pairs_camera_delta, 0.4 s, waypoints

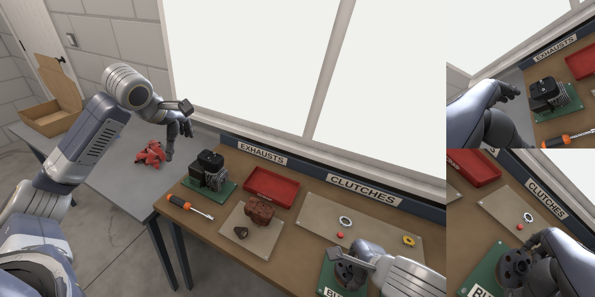R 321 306 520, 0 79 61, 44 -55 71, 43, tips 15 7 125, 15 86 125, 7 45 63, -10 42 56, -22 41 51. L -121 -10 586, 0 79 61, -34 57 -75, 96, tips 15 12 123, 21 -106 124, 4 -106 125, -13 -107 122, -28 -104 102. Base. Camera 1475, 0 -79 -61

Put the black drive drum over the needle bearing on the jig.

R: position x=+0 y=+11 z=+8 rotation rx=+0.0 ry=+0.0 rz=+0.0 grip=-15 thumb thumb_x=+1 thumb_y=+18 thumb_z=-1 index index_x=+1 index_y=-18 index_z=-1 middle middle_x=+0 middle_y=+0 middle_z=+0 ring ring_x=+0 ring_y=+0 ring_z=+0 little little_x=+0 little_y=+0 little_z=+0 | L: position x=+0 y=+0 z=+0 rotation rx=+0.1 ry=+0.0 rz=+0.0 | base forward=+0 left=+0 turn_left=+0.0
